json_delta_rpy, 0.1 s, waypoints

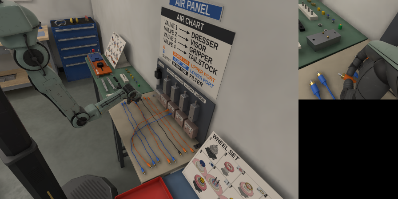R 624 32 31, -5 31 -95, 99 11 -2, 0, tips 22 43 128, 25 69 130, 8 54 76, -13 51 68. Base. Camera -123 -789 889, 61 52 -60, 65 -76 1

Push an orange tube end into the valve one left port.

{"arm": {"position": {"x": 1.5, "y": -3.7, "z": 29.0}, "rotation": {"roll": -0.4, "pitch": 1.5, "yaw": -11.4}, "thumb": {"thumb_x": 1.2, "thumb_y": 6.1, "thumb_z": -2.8}, "index": {"index_x": 1.0, "index_y": -6.1, "index_z": -3.2}, "middle": {"middle_x": 0.0, "middle_y": -0.1, "middle_z": 0.0}, "ring": {"ring_x": 0.0, "ring_y": -0.2, "ring_z": 0.1}}}
